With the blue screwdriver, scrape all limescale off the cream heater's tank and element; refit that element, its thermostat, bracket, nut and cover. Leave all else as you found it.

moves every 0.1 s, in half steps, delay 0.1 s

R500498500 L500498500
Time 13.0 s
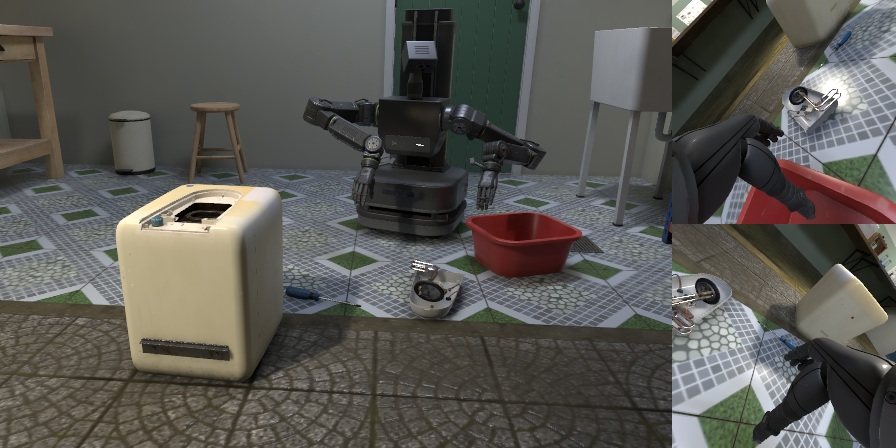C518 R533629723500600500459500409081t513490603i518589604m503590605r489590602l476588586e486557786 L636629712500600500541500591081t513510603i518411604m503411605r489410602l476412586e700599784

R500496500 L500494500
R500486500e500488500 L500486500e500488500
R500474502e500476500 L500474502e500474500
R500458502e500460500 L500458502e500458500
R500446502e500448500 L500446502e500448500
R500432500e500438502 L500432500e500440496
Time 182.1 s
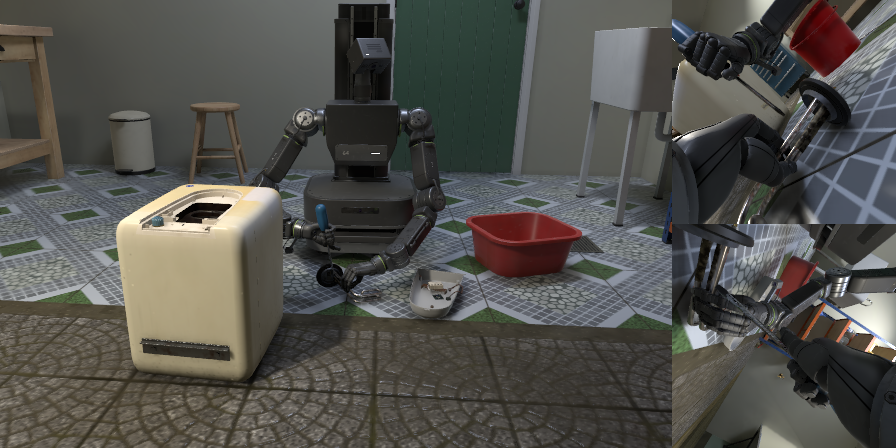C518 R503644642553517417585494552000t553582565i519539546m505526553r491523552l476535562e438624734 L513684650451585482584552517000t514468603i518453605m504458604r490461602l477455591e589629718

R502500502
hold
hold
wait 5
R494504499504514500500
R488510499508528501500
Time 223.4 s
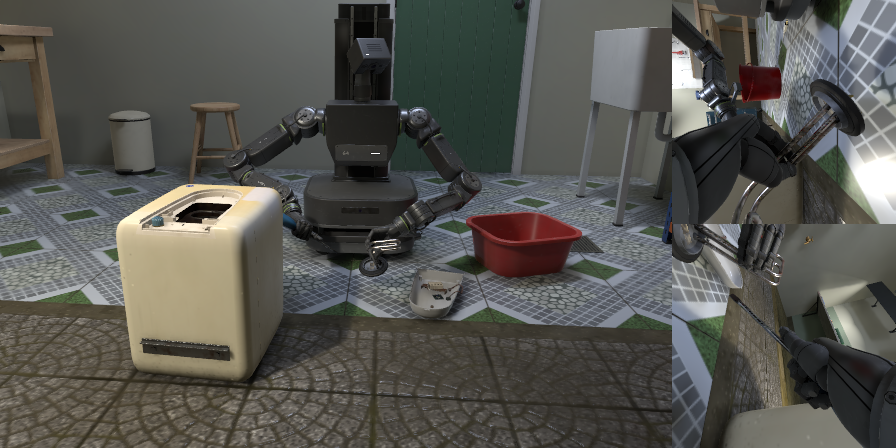C518 R477645642487578439574467441000t554582566i519539547m505526551r492522549l477531559e416602735 L535654648460568439585504448000t511471604i518458604m504459604r489459601l477452592e621615716

R507520489508534463500 L510474499460524481500
R514520487506534462500 L504476498460524481500
R522520486505532460500 L502478500460524481500
R528520487503532460500 L496480500460526481500
R532520488501530460500e559564515 L494480501460526481500
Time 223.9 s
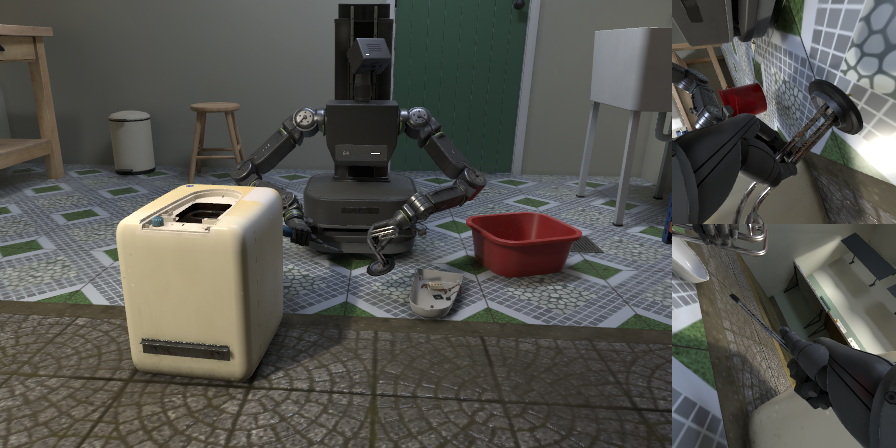C518 R479650640494584446548455425000t554582566i519539547m505526551r492522549l477531559e422612737 L537649648457555429574477437000t512471604i518457604m504459604r489459602l477453592e624612715

R538520486499530460500e567566516 L490484501460526481500
R542520485497528457500e575566517 L486484500460526481500i498519490l501504499
R546520485495526457500e582568520 L482484498460524481500
R550520486495524455500e590566522 L478486499460526481500
R554520486493524455500e598562523 L476488499460526481500t503461476i498520489m501516488r501505498l500503499
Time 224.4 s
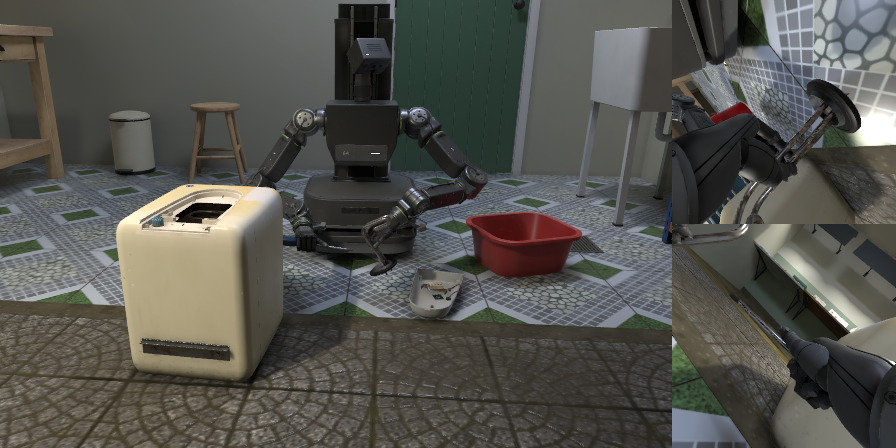C518 R487654637508584446519446418000t554582566i519539547m505526551r492522549l477531559e435625740 L534646648450541424559452435000t512471604i518456604m504459604r489459601l476454592e624610713

R556520486493522455500e606558524 L474488499458526481500
R547514491494516463500 L470490501458524481500r501503499l501503499
R531508495497510477500 L468490500458524481500
L468492500460524481500
L466490498460526479500
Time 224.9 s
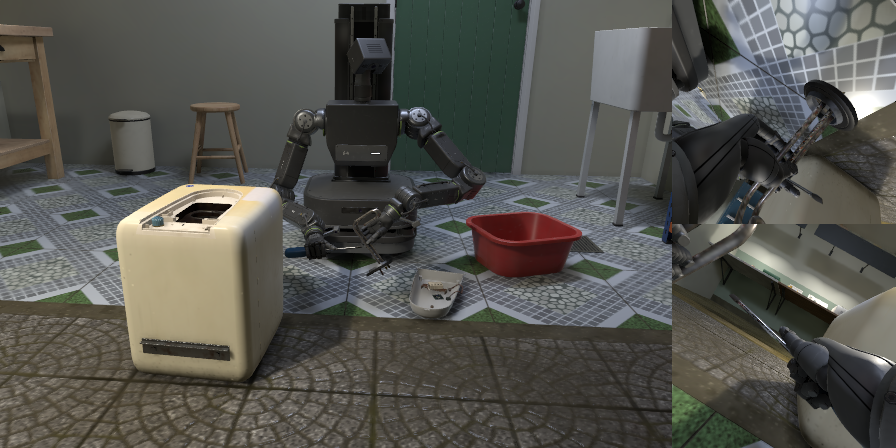C518 R496657634523578441493441419000t554582566i519539547m505526551r492522549l477531559e452635744 L529644647441526424541428444000t513470604i518456604m504459603r490461601l476456591e622610711

L464490498460526479500i498521488l502503499
R500498500 L464492500460526481500
L472494501468520484500
L482494500
L492496501489506495500
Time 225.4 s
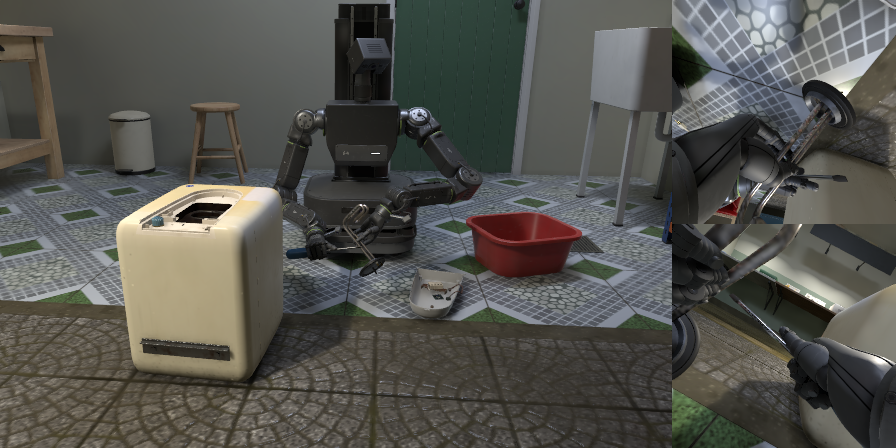C518 R497658634524577441491441420000t554582566i519539547m505526551r492522549l477531559e453635745 L522642647431515429523412459000t513470604i518456604m504459603r490462601l477457591e618610708

hold
hold
L500498500
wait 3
R500496500
hold
Lt501461476i498521489m501516489l503502499
hold
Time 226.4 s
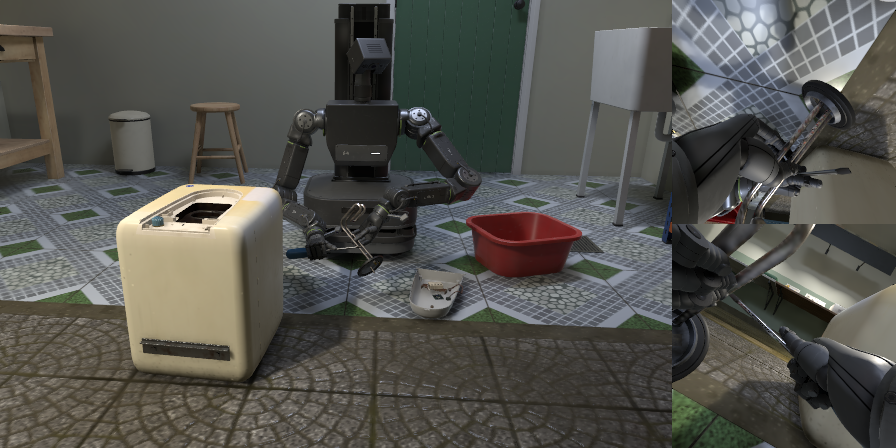C518 R497657634524577441491441420000t554582566i519539547m505526551r492522549l477531559e453635745 L521642647430513430520409463000t513470604i518456604m504459603r490462601l477457591e618610708

hold
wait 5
L512498501511492505500
L522500501525486511500
L532502502537480514500
L536504502540478517500
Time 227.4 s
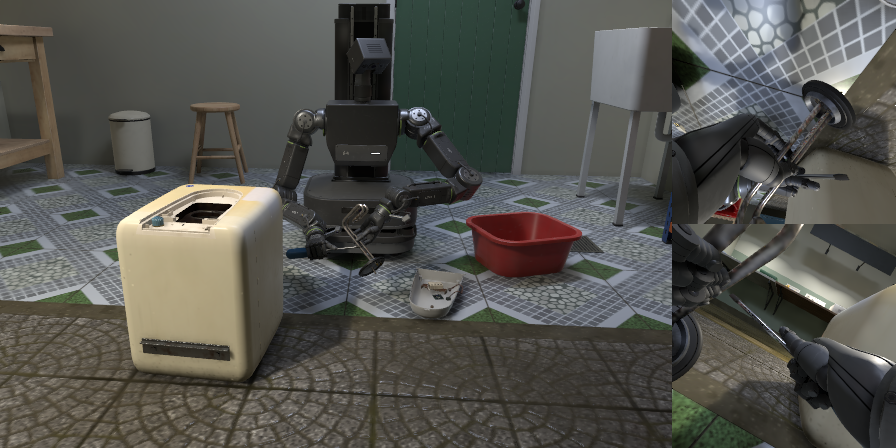C518 R497657634524577441491441420000t554582566i519539547m505526551r492522549l477531559e453635745 L523642647432516428525413457000t513470604i518455605m504459603r490462601l478457591e618610708

L536502500542476517500
L536504500542476519500
L534504500542476519500
L530506501542476519500i498521489m501515490l501502499
L528506501542476517500
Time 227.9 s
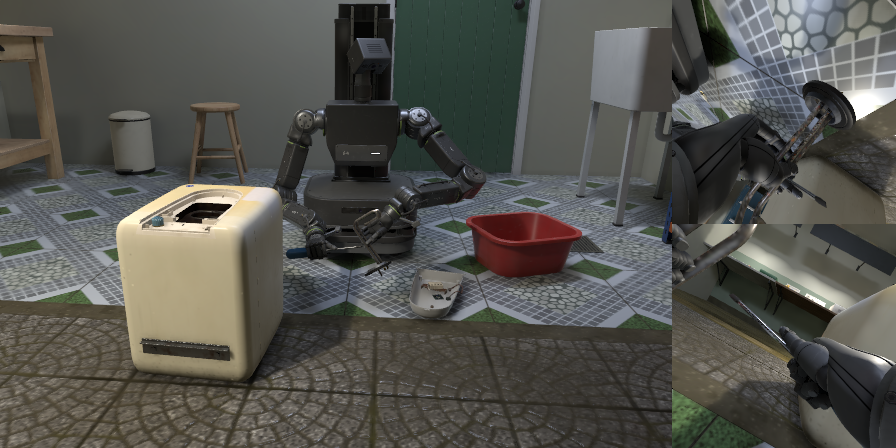C518 R497657634524577441491441420000t554582566i519539547m505526551r492522549l477531559e453635745 L530644647441529425543432440000t513470604i518456605m504459603r490462601l478457591e622609710

L528506501542476517500
L524508501542476517500
L522508501542476519500
L518510500542476519500
L514512500542476519500
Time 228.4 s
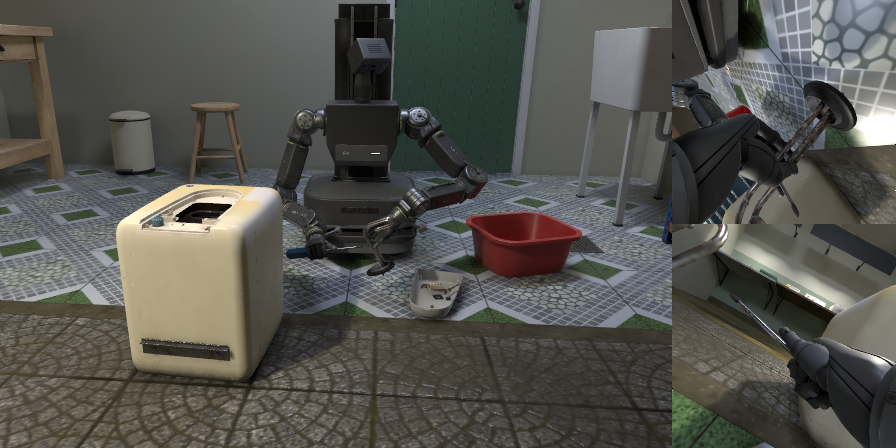C518 R497657634524577441491441420000t554582566i519539547m505526551r492522549l477531559e453635745 L535646647448544426560457432000t513470604i518456605m504459603r490462601l477457591e624609712

L510512501542476517500
L508514501542478517500
L504516500542476517500
R500490504500498502500 L500516500542476517500
R496452516501488510500 L496520502542476519500
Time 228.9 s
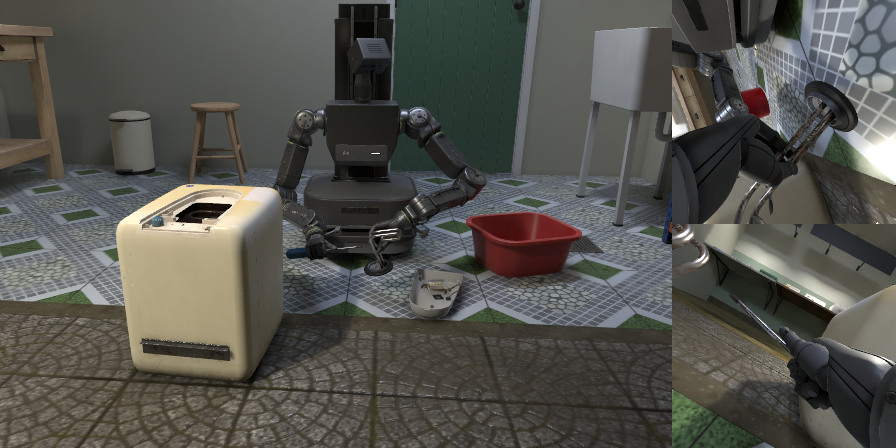C518 R497657634524577441491441420000t554582566i519539547m505526551r492522549l477531559e453635745 L537650648453558433574484435000t513470604i518456604m504459603r490462601l477456591e623611714

R496410532502478520500 L492520501542476519500
R495378546505468529500 L488522501542476519500
R496368554506462533500 L484522500542476517500
R496370556508460535500 L482524502542476517500i498519489
R496376554508458535500 L478526501542476519500
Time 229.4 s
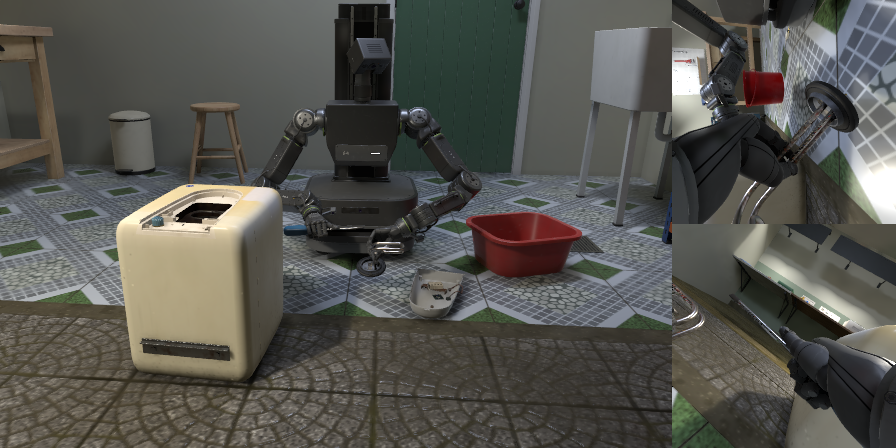C518 R496639640521581445512442419000t554582566i519539547m505526551r492522549l477531559e437627741 L535655648455570444584511447000t513470604i518456604m504459603r490462601l477456591e620615714

R494386548506458535500 L476528501542476519500
R493396541506458537500 L470530501544476519500i498518491
R492412535506458537500 L468532502544476517500
R493426527506458537500 L464532502544476517500
R492446517506458535500 L462532502542476519500
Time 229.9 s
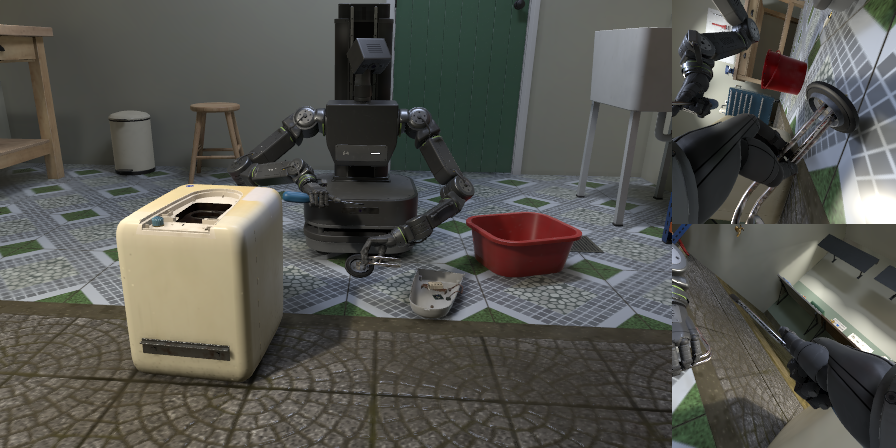C518 R495620649514587453546452425000t554582566i519539547m505526551r492522549l477531559e420606732 L529662648454578458588535467000t513470604i518456604m504459603r490462601l477456591e613619715

R493464509506458535500 L460534501542476519500e454520499
R492484499506460535500 L458536501542476519500e452520498
R491502491506460535500 L455538503542476519500e450518498
R492524481506460535500 L455538503544476519500e446520500
R491542473506460535500 L455538503542476517500
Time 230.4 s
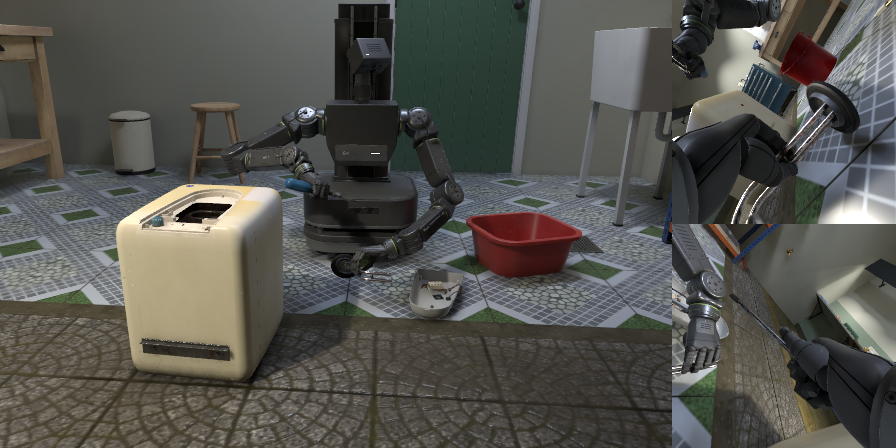C518 R493616650505591460574469440000t554582566i519539547m505526551r492522549l477531559e415592727 L521669649449582474585552494000t513471604i518456604m504459603r490462601l477456591e604623715

R492562465506460535500 L459542503538480517500
R491578459504460535500 L466546502531484514500
R492594451504458535500 L476550501521488508500
R490608445504460535500 L488552501
R489620440504460535500 L494546501504496500500
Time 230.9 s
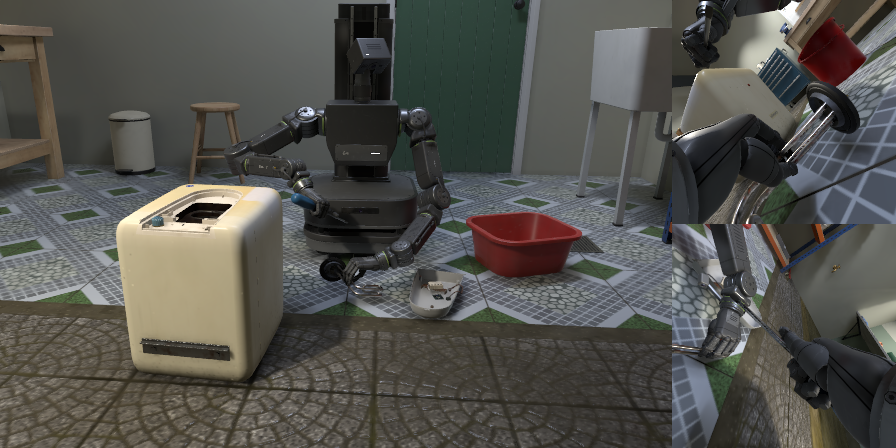C518 R491630642494593463592491462000t554582566i519539547m505526551r492522549l477531559e419591719 L514678650444581485580558515000t513471604i518456604m504459603r490462601l477456591e593627715

R489628436504460535500 L498536502
R489634434502462534500e582528439 L500526502496500500500m501514491l502504498
R491630439502464532500 L502524502496500498500
R493596455501474524500
R497556475 Lt501463478i498523488r501503498
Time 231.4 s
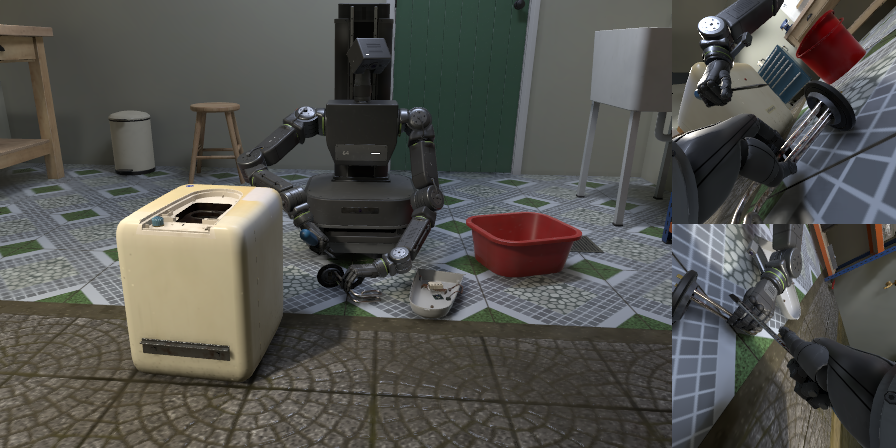C518 R489654630484592463598512487000t554582566i519539547m505526551r492522549l477531559e433596709 L513684649444581484580558516000t513469603i518453605m504459604r490460601l477455591e587627715

L501516506t506461474i498525487m501511495r501504498l501502500
hold
hold
hold
hold
hold
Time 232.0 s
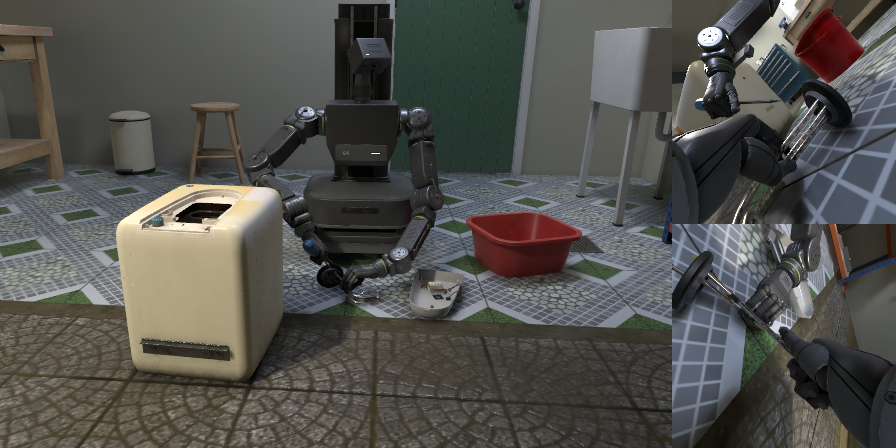C518 R489659628481591463598517491000t554582566i519539547m505526551r492522549l477531559e438597706 L513684649445582484581557516000t514467603i517451605m502458604r490459602l476453592e587627714

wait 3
R496534504508502499500
R491566507516504498500
R494578519518504498500
R497564530514504500500
R500542534
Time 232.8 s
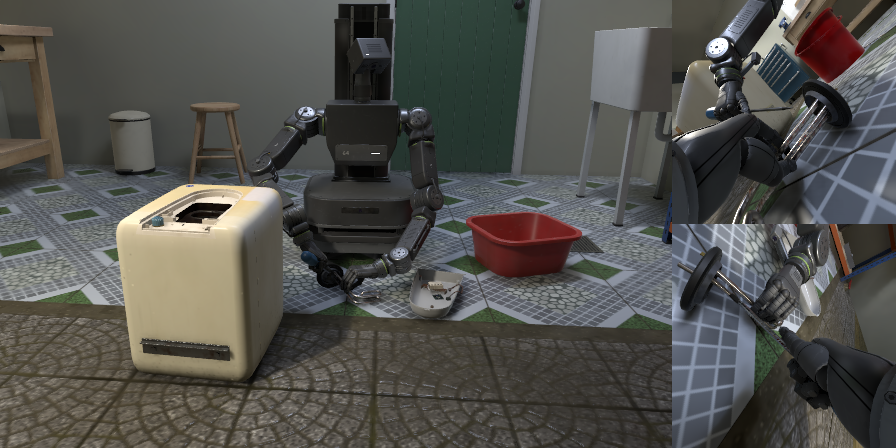C518 R488668629481593470598516491000t554582566i519539547m505526551r492522549l477531559e441600705 L513684649445582484581557516000t514467603i517451605m502458604r490459602l476453592e587627714

R496524534
R495514530
R493506525
R494502517
hold
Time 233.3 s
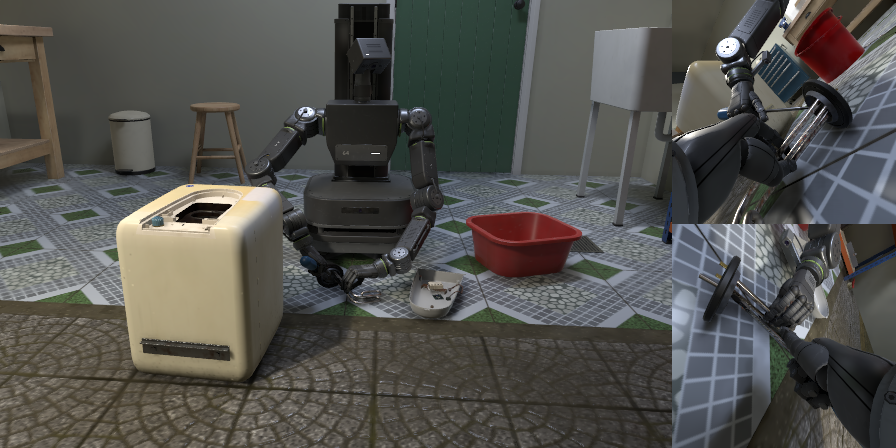C518 R487672635481594472598517490000t553582565i519539547m505526551r492522549l477531559e439603708 L513684649445582484581557516000t514467603i517451605m502458604r490459602l476453592e587627715

hold
hold
hold
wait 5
R501494506
R503490508
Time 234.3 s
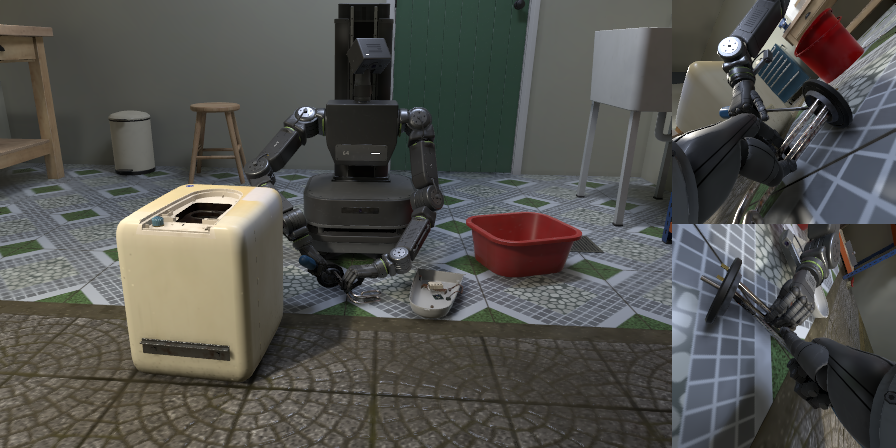C518 R487672636481594472598516489000t553582565i519539547m505526551r492522549l477531559e438603709 L513684649445582484581557516000t514467603i517451605m502458604r490459602l476453592e587627715

R505502507
R506520503
R504536500
R502538498
R500516502
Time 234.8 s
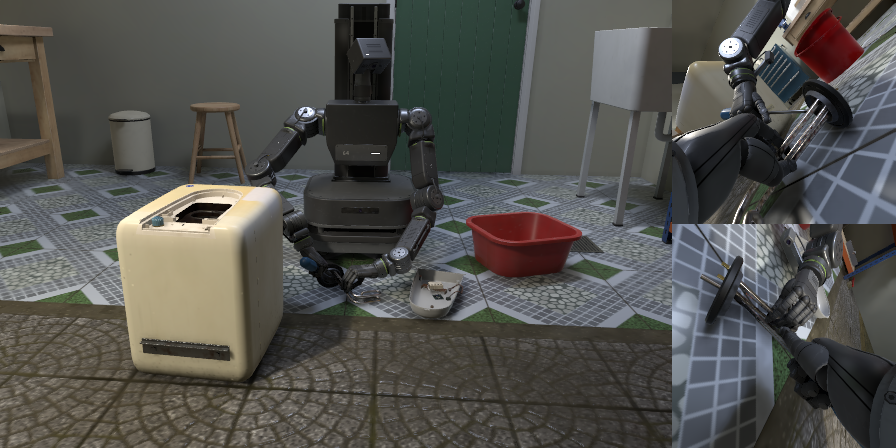C518 R487675636481594472598516489000t553582565i519539547m505526551r492522549l477531559e439604709 L513684649445582484581557516000t514467603i517451605m502458604r490459602l476453592e587627715

R496490504
R493468507
R493460507e474476501
R496478504r498502495
R500504502
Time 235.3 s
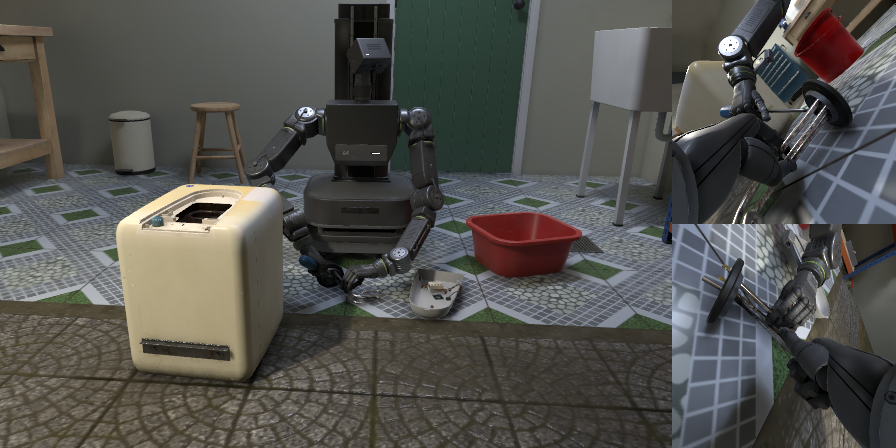C518 R487672636481594471598517489000t553582566i519539547m505526551r492522549l477531559e438603709 L513684649445582484581557516000t514467603i517451605m502458604r490459602l476453592e587627715

R504528498
R506538499
R504526502
R504502504
R501478508
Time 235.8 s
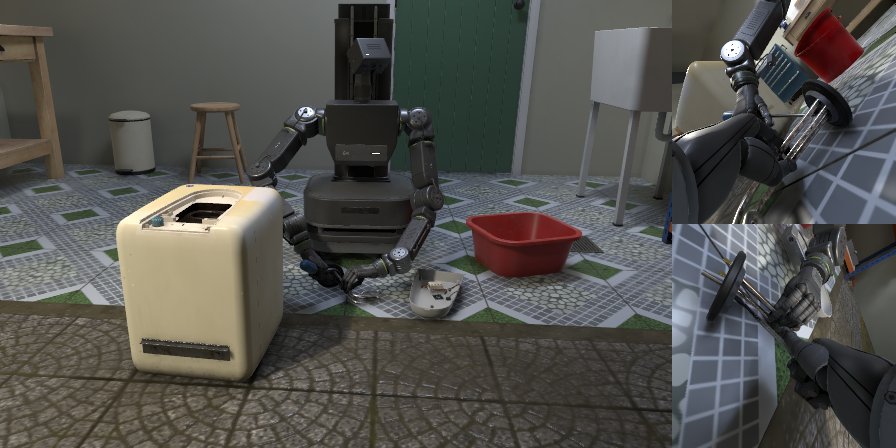C518 R487676636481594472598516489000t553582565i519539547m505526551r492522549l477531559e440604709 L513684649445582484581557516000t514467603i517451605m502458604r490459602l476453592e587627715

R501464508
R501472506
R502490504
R502516502
R500530498
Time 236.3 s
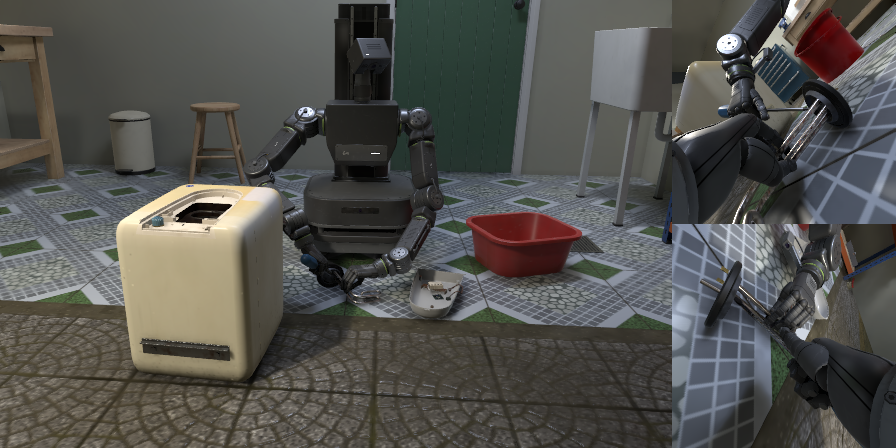C518 R488672637481594471598517489000t553582566i519539547m505526551r492522549l477531559e438602709 L513684649445582484581557516000t514467603i517451605m502458604r490459602l476453592e587627715

R500530500
R498516500
R498492504
R495474506
R493470505
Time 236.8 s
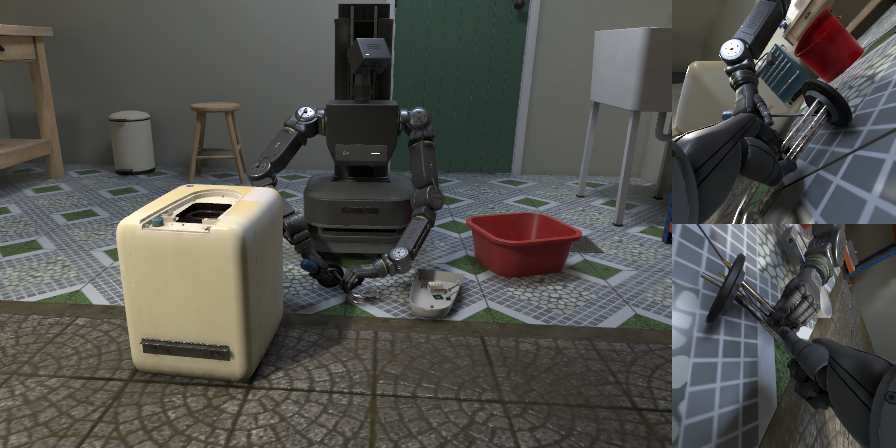C518 R488675636481594472598516489000t553582565i519539547m505526551r492522549l477531559e440604709 L513684649445582484581557516000t514467603i517451605m502458604r490459602l476453592e587627715

R496476504
R498500500
R500520498
R500528498
hold
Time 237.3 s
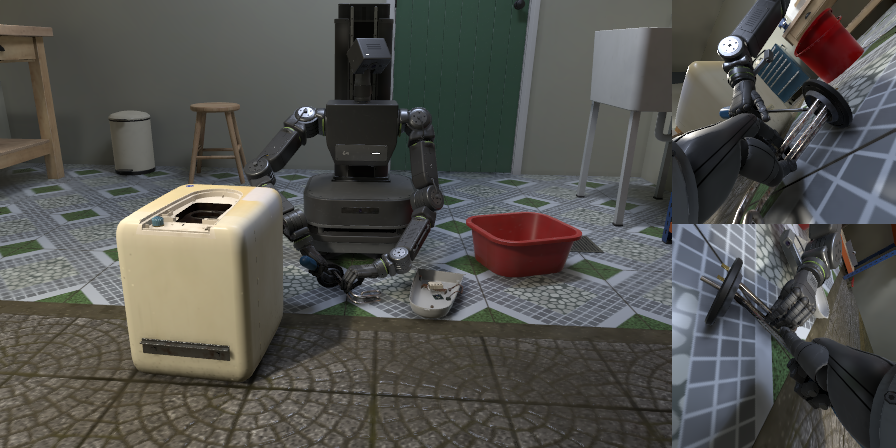C518 R487674636481594472598516489000t553582565i519539547m505526551r492522549l477531559e438603709 L513684649445582484581557516000t514467603i517451605m502458604r490459602l476453592e587627715

R500500504
R499480506
R499472508
hold
R500498502
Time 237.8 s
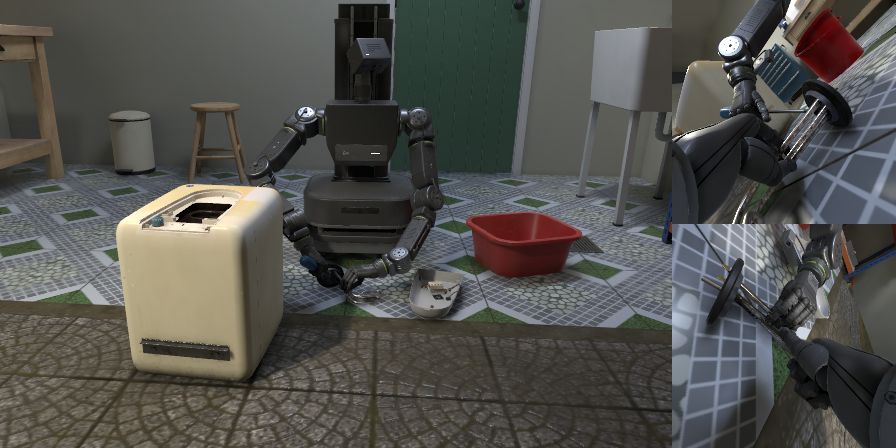C518 R487673636481594472598517489000t553582566i519539547m505526551r492522549l477531559e438603709 L513684649445582484581557516000t514467603i517451605m502458604r490459602l476453592e587627715

R500514500
R500506502
R500490504e494490497
R498490504
R498500500
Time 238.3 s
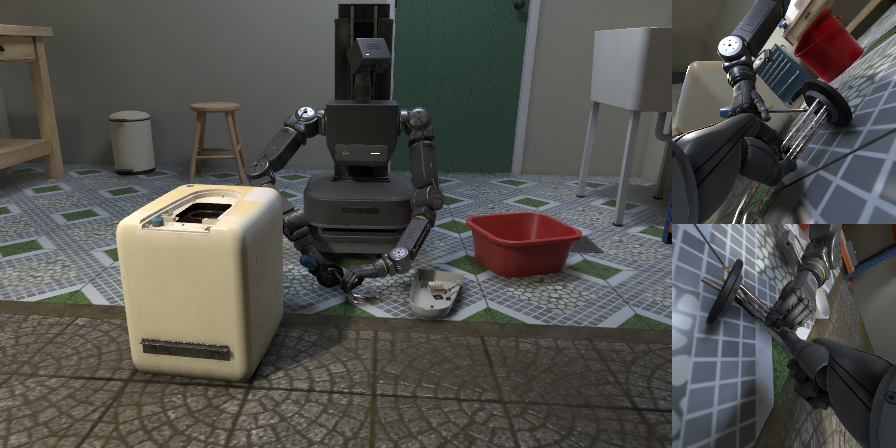C518 R487673636481594472598517489000t553582566i519539547m505526551r492522549l477531559e438603709 L513684649445582484581557516000t514467603i517451605m502458604r490459602l476453592e587627715

R498508500
hold
hold
hold
hold
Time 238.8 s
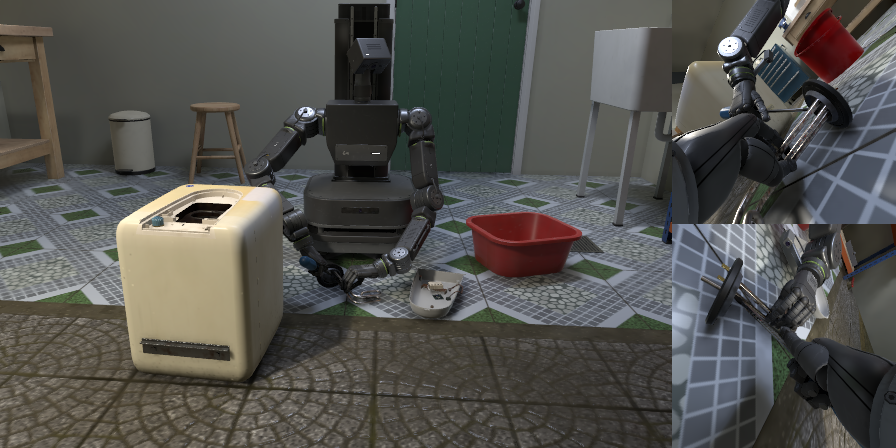C518 R487673636481594472598516489000t553582565i519539547m505526551r492522549l477531559e438603709 L513684649445582484581557516000t514467603i517451605m502458604r490459602l476453592e587627715

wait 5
R495490506
R495484509
R495496507
R498516502
R500534500
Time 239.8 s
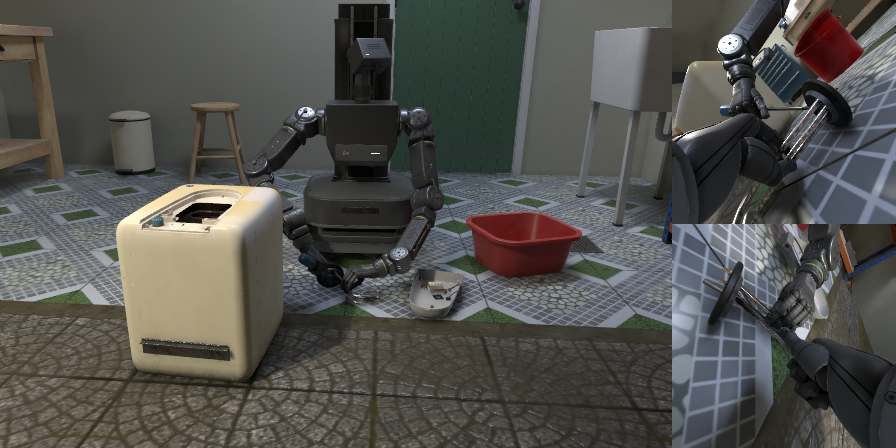C518 R487672637481594472598516488000t553582566i519539548m505526551r492522549l477531559e437602709 L513684649445582484581557516000t514467603i517451605m502458604r490459602l476453592e587627715

R500538498
R498518502
R498490504
R495470507
R497462508
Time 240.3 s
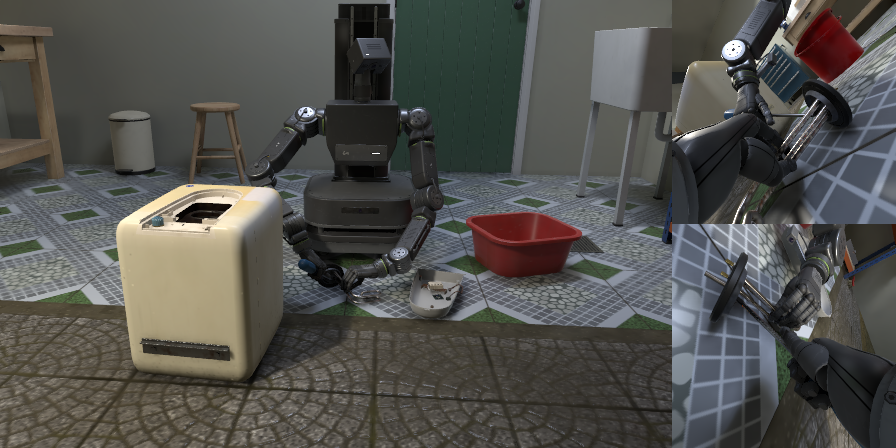C518 R487675636481594472598516488000t553582565i519539548m505526551r492522549l477531559e439604709 L513684649445582484581557516000t514467603i517451605m502458604r490459602l476453592e587627715

R499482506
R502508502
R502530498
R504538498
R502520502
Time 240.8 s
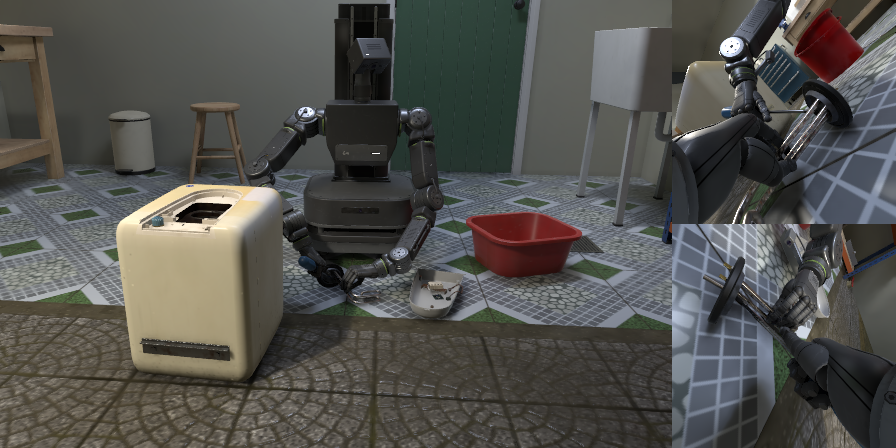C518 R487674636481594472598516488000t553582565i519539548m505526551r492522549l477531559e438603709 L513684649445582484581557516000t514467603i517451605m502458604r490459602l476453592e587627715

R499494506
R497470508
R497462508e478478499
R497480506
R498502502
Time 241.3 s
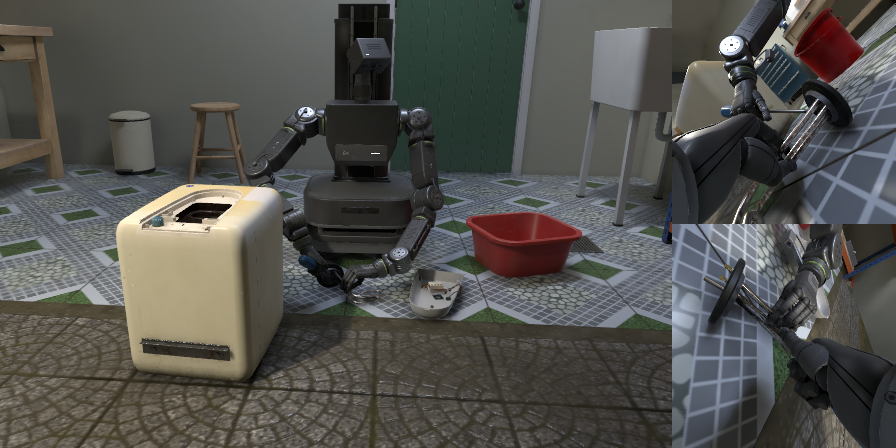C518 R487672637481594471598517488000t553582566i519539548m505526551r492522549l477531559e438603710 L513684649445582484581557516000t514467603i517451605m502458604r490459602l476453592e587627715

R500508502
R500500504
hold
R500498502
R505502493
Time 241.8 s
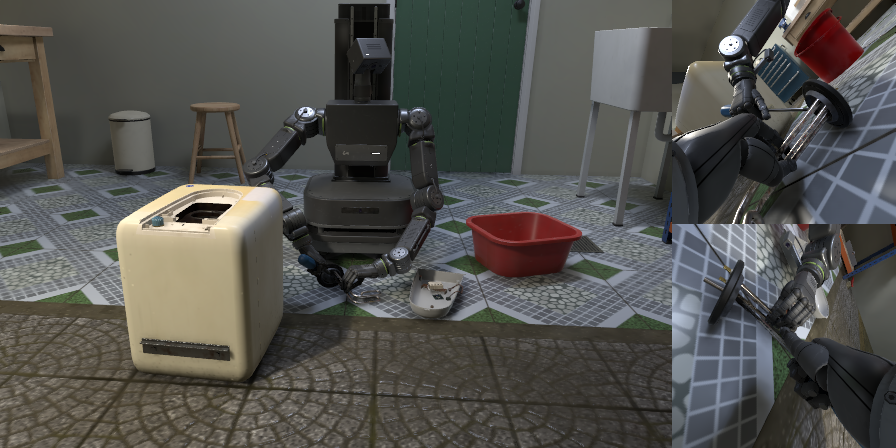C518 R486672637481594472598516488000t553582566i519539548m505526551r492522549l477531559e437602709 L513684649445582484581557516000t514467603i517451605m502458604r490459602l476453592e587627715

R510502481
R514494469
R511478461
R499444454
R483416454
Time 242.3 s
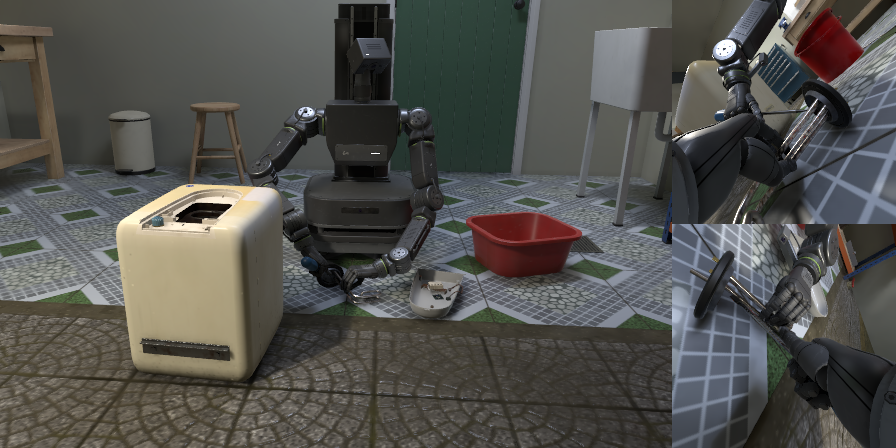C518 R488671632481594472598517490000t554581566i519539547m505526551r492522549l477531559e441602707 L513684649445582484581557516000t514467603i517451605m502458604r490459602l476453592e587627715

R482424466
R486450480
hold
hold
hold
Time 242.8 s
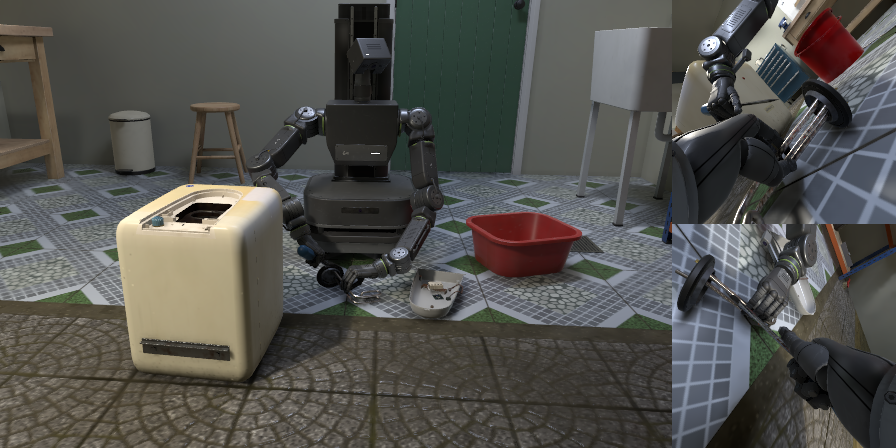C518 R486661627481594472598517490000t554581566i519539547m505526551r492522549l477531559e441597704 L513684649445582484581557516000t514467603i517451605m502458604r490459602l476453592e587627715

hold
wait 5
R504458500500502498500
R512420501498506496500e474466499
R530398501497516488500e470464501
R546404503494526479500e471470503
